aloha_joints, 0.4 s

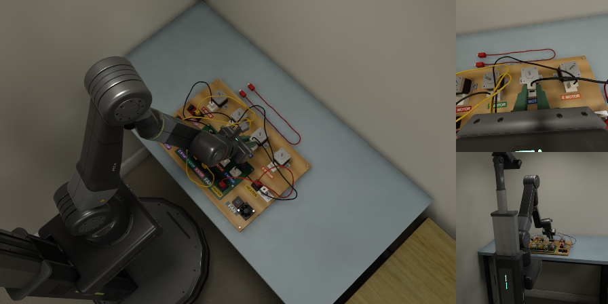R joints 9 40 115 -18 -16 13, 550 -122 77, 64 -2 -77, -5 -100 -2, 16. Torso joints 430. Base. Camera 230 -498 1237, 20 32 -93, 74 -67 -7
[0.160, 0.706, 2.014, -0.316, -0.278, 0.227, 0.14, 0.430, 0.000, 0.000, 0.000]

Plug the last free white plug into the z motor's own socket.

[0.156, 0.742, 2.007, -0.322, -0.281, 0.194, 0.00, 0.430, 0.000, 0.000, 0.000]
